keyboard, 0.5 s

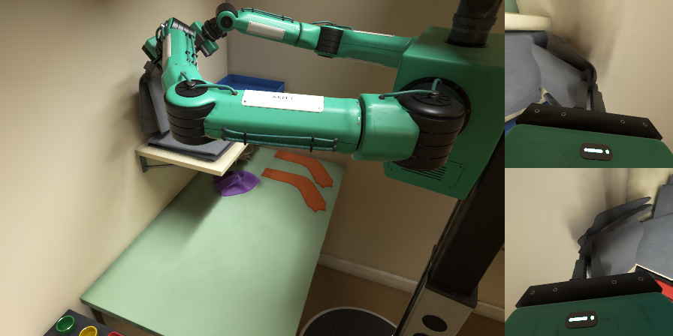R -240 339 1200, -75 65 8, 62 74 -26, 9. L -311 339 1018, -57 65 50, -62 -74 25, 8. Base. Camera 953, 1 56 83, 100 -2 0

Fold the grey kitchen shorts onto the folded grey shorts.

R> a9 w4 l1 x4 L> a8 f1 w4 l1 x4
